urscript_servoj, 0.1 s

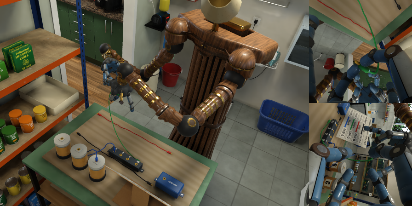R joints 91 29 -52 124 108 -97 2, 504 -340 376, 38 88 -28, 73 -10 68, 56, tips 0 -38 178, 37 0 179, 0 38 179, -37 0 178. L joints 9 77 -66 95 90 -94 -89, 583 -204 376, -16 -37 -91, 98 8 -21, 8, tips 0 12 162, 116 0 177, 0 -15 162, -116 0 177. Torso joints 440. Base. Camera 1339 731 1364, -58 -50 -65, -71 69 11
servoj([1.5960, 0.4981, -0.9118, 2.1683, 1.8856, -1.6992, 0.0332]) # right
rq_move(182) # right
set_thumb([0.000, -0.038, 0.178]) # right
set_index([0.037, 0.000, 0.179]) # right
set_middle([0.000, 0.038, 0.179]) # right
set_ring([-0.037, 0.000, 0.178]) # right
servoj([0.1525, 1.3388, -1.1444, 1.6529, 1.5734, -1.6437, -1.5599]) # left
rq_move(245) # left
set_thumb([0.000, 0.012, 0.162]) # left
set_index([0.116, 0.000, 0.177]) # left
set_middle([0.000, -0.015, 0.162]) # left
set_ring([-0.116, 0.000, 0.177]) # left
set_torso([0.440])
set_base([0.000, 0.000, 0.0000])

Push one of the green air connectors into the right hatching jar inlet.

servoj([1.5956, 0.4994, -0.9110, 2.1673, 1.8862, -1.6987, 0.0326]) # right
set_thumb([0.000, -0.037, 0.178]) # right
servoj([0.1888, 1.2949, -1.1672, 1.6933, 1.5647, -1.6066, -1.7880]) # left
rq_move(255) # left
set_thumb([0.000, 0.005, 0.157]) # left
set_middle([0.000, -0.004, 0.155]) # left
set_ring([-0.115, 0.000, 0.177]) # left
set_base([0.000, 0.000, 0.0002])
